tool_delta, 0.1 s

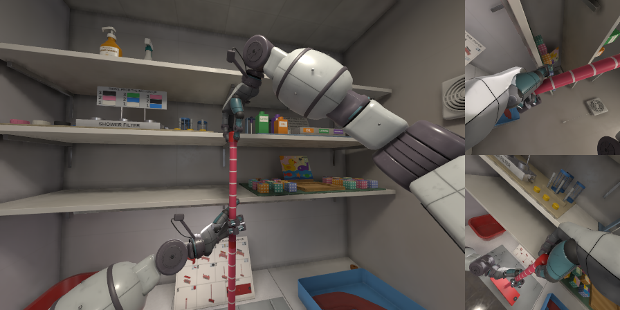R 3 -85 528, -2 100 -3, -49 2 87, 23, tips 22 37 153, 30 80 155, 6 79 154. L 63 201 514, 95 -23 -19, -21 -8 -97, 0, tips 85 -118 98, 31 -43 80, 8 -47 69. Base. Head -12 -2. Camera 1621, 0 -4 100, 100 0 0

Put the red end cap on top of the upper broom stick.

R500499504500500500485t502512497i499490497m500497499 L500500501500498500500t499500501i500498497m500497499 B500500500 E500500
